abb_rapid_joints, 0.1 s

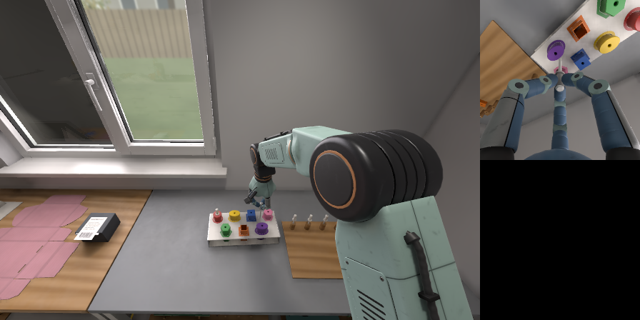R joints -16 32 88 -5 52 -5, 542 147 237, 6 -3 -100, 91 42 4, 7, tips 0 -12 146, 10 5 146, -9 5 146. Torso joints 310. Base. Camera 57 213 799, 81 3 -58, 4 -100 0
MoveAbsJ [-16.4,32.1,87.9,-5.4,52.4,-5.4], vmax, fine, tool0;
g_MoveTo 7.0;
Set_thumb [0.0,-12.1,145.9];
Set_index [10.3,5.3,146.3];
Set_middle [-9.5,5.4,146.4];
Set_torso [310.4];
Set_base [0.0,0.0,0.0];

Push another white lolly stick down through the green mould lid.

MoveAbsJ [-21.7,34.4,85.0,-5.4,53.6,-0.1], vmax, fine, tool0;
g_MoveTo 0.0;
Set_thumb [0.0,-5.1,142.8];
Set_index [0.4,0.1,141.0];
Set_middle [0.0,-0.3,141.1];
Set_base [0.1,0.0,0.0];
